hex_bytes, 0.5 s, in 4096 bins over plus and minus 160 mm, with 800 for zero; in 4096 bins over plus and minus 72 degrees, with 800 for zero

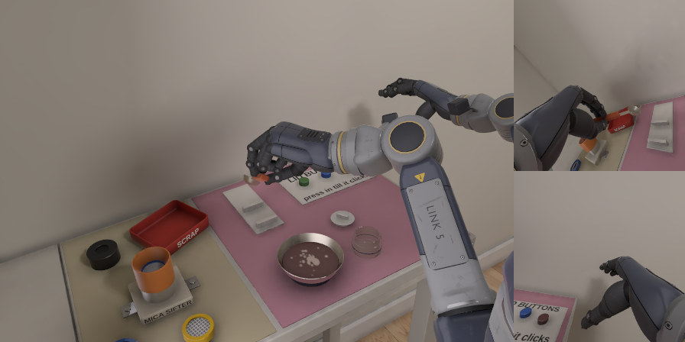R 260 422 855, -63 67 40, -15 -61 78, 96, tips 15 -12 123, 21 106 124, 4 106 125, -13 107 122, -28 104 102. L -15 378 592, -58 78 24, 69 63 -37, 5, tips 15 -36 124, 23 -53 123, 7 -59 126, -10 -43 56, -22 -41 51. Base. Camera 1358, -4 53 85, 100 7 0

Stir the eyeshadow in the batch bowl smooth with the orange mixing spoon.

80080080080080080000080080080080080080080080080080080080080080080096175C8D17E38D65F5FFF8058168088008008008027DF80E80181281E80B80081C800800800
